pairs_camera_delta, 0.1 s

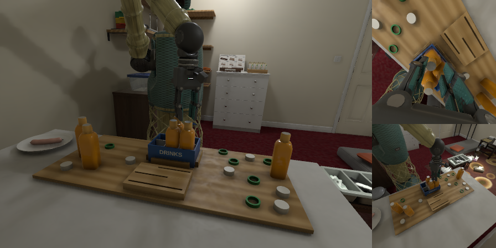R 0 -36 641, -4 95 32, -94 7 -33, 36. Camera 373, 3 -95 -32

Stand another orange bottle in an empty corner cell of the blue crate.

position x=-42 y=-10 z=-9 rotation rx=-0.2 ry=+6.2 rz=+2.1 grip=+15
